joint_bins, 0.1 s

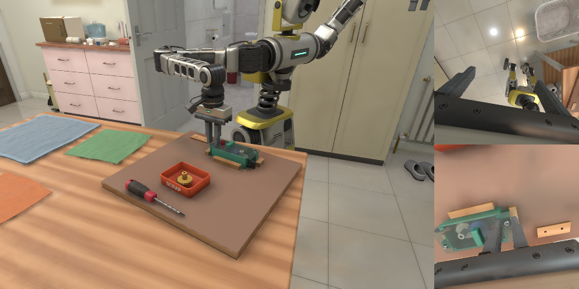R joints 92 136 -92 136 -91 91 -106, 137 -464 1002, 0 0 -100, -96 -27 0, 18. L joints -21 147 49 71 139 -114 28, 386 265 1375, 0 0 -100, 0 -100 0, 110. Torso joints 461. Base. Camera 733 -957 1400, -67 57 -47, 65 76 0

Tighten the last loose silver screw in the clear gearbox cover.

132 128 125 128 126 129 89 43 128 127 128 130 128 129 129 255 130 128 128 128
